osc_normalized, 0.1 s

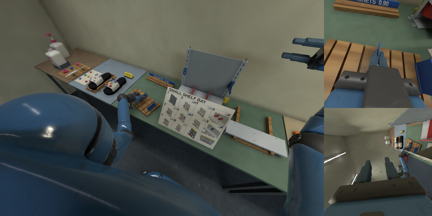R 692 -185 568, 11 99 -7, 6 -8 -99, 40. L 622 505 40, 81 -21 -55, -25 -97 0, 7. Base. Camera 97 36 746, 54 29 -79, 48 -88 0

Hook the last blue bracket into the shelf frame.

[0.000, 0.000, 0.000, 0.000, 0.000, 0.000, 0.16, -0.006, 0.003, 0.065, 0.000, 0.000, 0.000, 1.00, 0.000, 0.000, 0.000]
